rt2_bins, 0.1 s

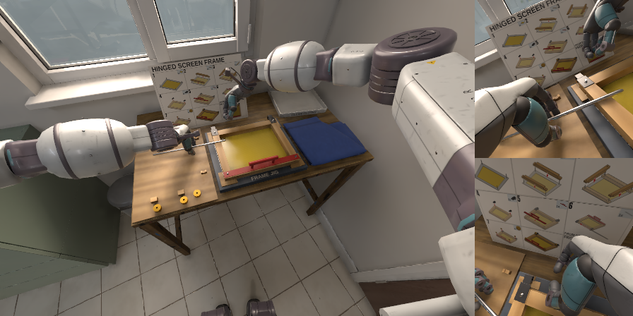R 830 -44 77, -49 38 -79, 87 15 -47, 8, tips 24 38 133, 26 78 136, 9 54 92. L 707 125 36, 3 -17 -98, -99 -14 0, 19, tips 21 -38 153, 34 -78 154, 9 -78 154. Base. Head -8 54. Camera 185 -10 641, 59 -8 -80, -13 -99 0

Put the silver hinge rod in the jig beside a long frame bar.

0 128 128 128 128 128 128 238 128 128 128 128 128 128 128 128 128 129 130 129 128 128 126 212 128 128 128 128 128 128 128 128 128 128 128 128 128 128
